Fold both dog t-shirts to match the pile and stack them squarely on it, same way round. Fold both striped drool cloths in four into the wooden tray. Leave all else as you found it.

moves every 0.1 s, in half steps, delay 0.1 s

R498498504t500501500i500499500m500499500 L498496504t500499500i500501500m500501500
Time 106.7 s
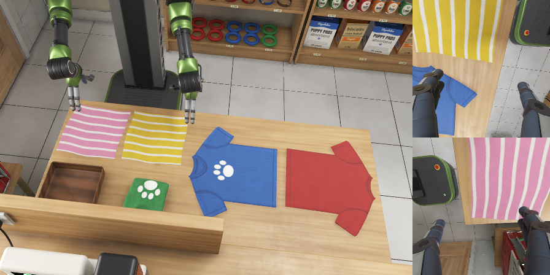C556 R376808508500600500494500400126t500425646i512574647m488574647e364723571 L493808495500600500506500600126t500575645i512426647m488426647e478712553

R498498504497500501500 L498496504498498499500
R500498504496498500500 L499496506496498500500
R502498505488494501500t500503501i500498501m500498501 L500498509491494500500t500497501i500503501m500503501
R503498504482490500500t500510503i500492502m500492502 L499498511484490501500t500490504i500508503m500508503
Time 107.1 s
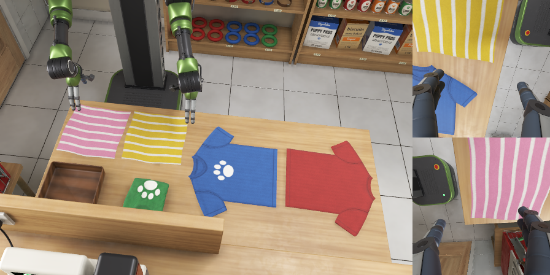C556 R376808508500600499494499400126t500426646i512572647m488572647e364723572 L493808495500600499505501600126t500574646i512427647m488427647e478713554

R503498506477486501500t500503500i500499500m500499500 L501496512479486500500t500497501i500501501m500501501
R506498505473482499500t500511503i500492502m500492502 L500496513475484500500t500489503i500508502m500508502
R507498508471480499500t500499498i500500498m500500498 L501496514475480500500t500502497i500500498m500500498
R508500506471478499500t500500498i500499498m500499498 L501498514476478499500t500501497i500501498m500501498
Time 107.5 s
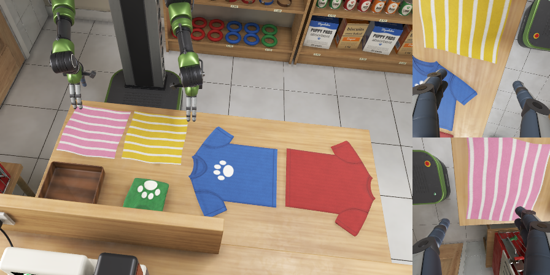C556 R377808508500599487502487401114t500435648i512567648m488567648e364729580 L493808496500599489498511599115t500565648i512433649m488433649e477722564

R506500505476476499500t500498497i500500498m500500498 L500498513479476498500t500502497i500499498m500499498
R507500504480476499500t500502499i500497499m500497499 L500500513483476498500t500497499i500502499m500502499
R509500505488474498500t500504500i500495500m500495500 L500500513488474498500t500495500i500504500m500504500
R511498506494474499500t500506501i500495501m500495501 L502498513491474500500t500495500i500504500m500504500
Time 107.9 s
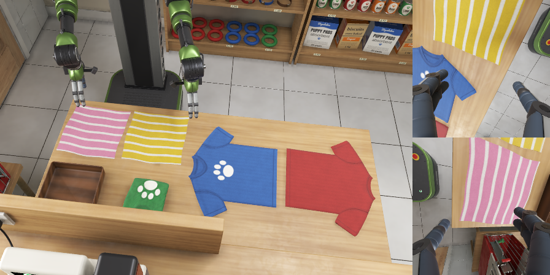C556 R378808508504597475514475404112t500435646i512564646m488564646e363733589 L493808497503598478486522597114t500565645i512435647m488435647e476729574

R512498507496472498500t500515502i500489502m500489502 L504498514496472500500t500495500i500504500m500504500
R516496508498470499500t500503500i500497500m500497500 L505496516497470501500t500496500i500504500m500504500
R517496511500468500500t500509501i500492501m500492501 L506496519498468499500t500496500i500504500m500504500
R518496514500466500500t500499499i500500499m500500499 L505494521498466499500t500496500i500504500m500504500
